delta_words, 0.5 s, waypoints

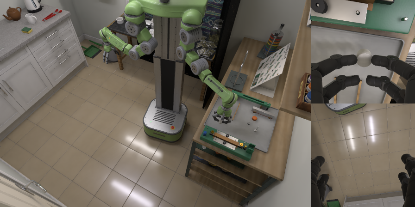R -447 1197 1485, 0 100 0, -61 0 -79, 126, tips 18 -74 147, 18 74 147, -18 74 147, -18 -74 147. L 427 1251 816, 1 100 0, -92 1 40, 20, tips 19 19 131, 18 -17 131, -18 -12 129, -18 13 130. Base. Camera 1341, -3 79 62, 100 4 0

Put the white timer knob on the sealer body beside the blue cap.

R right 0 tipaway 0r500500500 L left 85 down 10 near 24 ccw 1 tipleft 1 close 15t500498499i501503499m500499500r500501500 B500499500
